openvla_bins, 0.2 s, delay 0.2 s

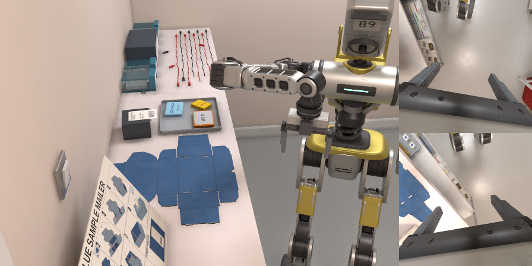R 301 50 1293, 4 85 52, 95 13 -30, 110. L 614 109 1248, 4 85 52, 95 13 -29, 110. Base. Camera 1823, -4 -85 -52

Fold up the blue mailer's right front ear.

128 128 128 128 128 128 255 128 128 128 128 128 128 255 137 127 109
